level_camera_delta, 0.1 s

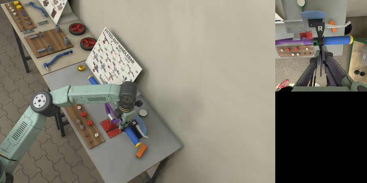R 68 1004 593, 0 100 0, 52 0 -85, 4. Base. Camera 1263, 11 78 62, 99 -14 0

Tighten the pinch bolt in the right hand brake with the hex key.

R499501502499560499496 B500500500
